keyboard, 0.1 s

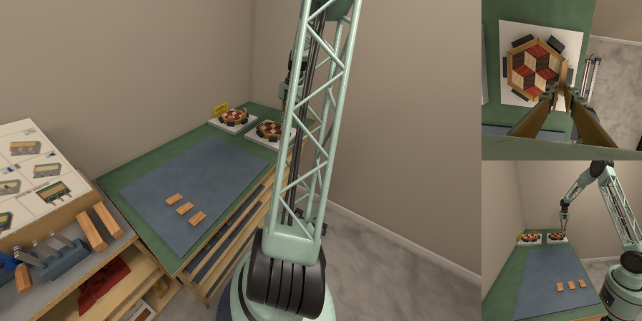R 270 480 880, 0 100 0, 78 0 -62, 15. Base. Head -52 41. Camera 601, 0 66 75, 100 0 0

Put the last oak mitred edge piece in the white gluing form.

> f7 x5
